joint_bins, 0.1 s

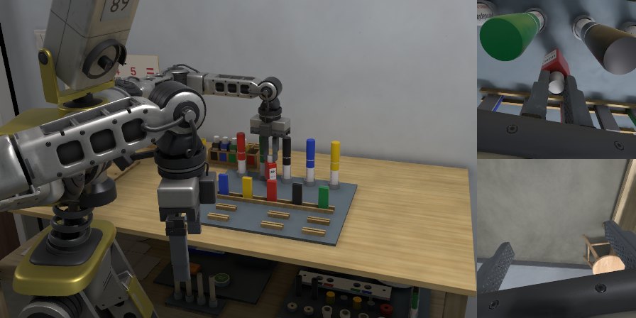R joints 9 110 12 120 118 -98 32, 301 -364 1127, 0 0 -100, 0 100 0, 110. L joints 70 76 -73 93 -95 88 83, 419 446 934, 0 0 -100, 92 -39 0, 18. Torso joints 425. Base. Camera 423 -987 1524, -7 92 -38, 100 6 -4

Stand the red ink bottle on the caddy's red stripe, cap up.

128 128 128 128 128 128 128 255 136 128 134 127 130 141 122 24 128 128 128 128
